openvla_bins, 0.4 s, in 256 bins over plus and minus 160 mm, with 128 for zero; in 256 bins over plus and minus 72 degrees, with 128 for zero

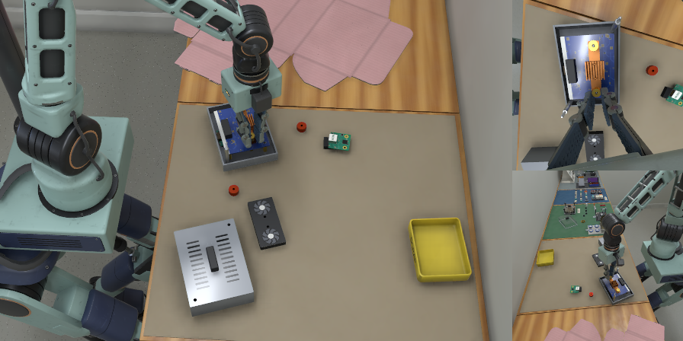R -7 -71 1398, 1 56 83, 89 -37 25, 14. Base. Camera 1176, -1 -57 -82

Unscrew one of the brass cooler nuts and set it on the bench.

130 126 129 127 94 77 0 128 128 128
